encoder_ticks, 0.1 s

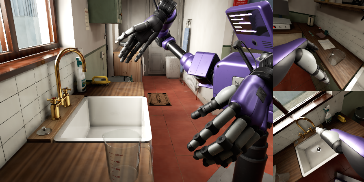R joints 46 117 17 127 109 -95 146, 518 -556 1258, 67 36 -65, 6 -89 -44, 38, tips 105 169 141, 38 223 197, 7 243 200, -30 240 184, -68 205 161. L joints 76 9 -37 118 26 -111 102, 802 -4 1078, 34 -65 -68, -87 -50 4, 168, tips 26 18 216, 37 -182 218, 7 -183 219, -22 -184 213, -49 -181 180. Torso joints 251. Camera 1335 261 1383, -67 -67 -31, -71 71 0
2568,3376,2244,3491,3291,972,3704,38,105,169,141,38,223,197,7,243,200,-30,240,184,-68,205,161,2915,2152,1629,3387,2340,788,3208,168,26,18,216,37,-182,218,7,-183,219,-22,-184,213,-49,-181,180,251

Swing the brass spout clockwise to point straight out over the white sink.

2567,3377,2244,3492,3290,973,3705,0,66,106,154,29,90,220,10,80,151,-19,75,158,-46,83,158,2915,2152,1629,3387,2340,788,3208,168,26,18,216,37,-182,218,7,-183,219,-22,-184,213,-49,-181,180,251
